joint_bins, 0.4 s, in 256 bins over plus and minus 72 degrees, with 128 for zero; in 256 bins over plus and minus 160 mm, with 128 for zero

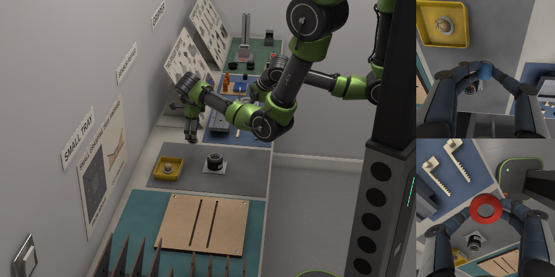R joints -28 -10 113 -16 -69 -155, 419 -71 118, -5 -1 -100, -100 -6 5, 47, tips 0 -33 145, 12 32 146, -12 30 146. L joints -4 12 84 31 -77 118, 570 138 96, -2 6 -100, 44 -90 -6, 17, tips 0 18 144, 12 -16 146, -12 -17 147. Torso joints 792. Base. Camera -560 1462 1170, 53 -66 -53, -78 -63 0

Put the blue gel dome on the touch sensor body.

128 128 127 128 128 128 64 128 128 128 128 128 128 128 128 128 127 113 142 128 128 127 5 128 128 128 128 128 128 128 128 128 128 128 128 128
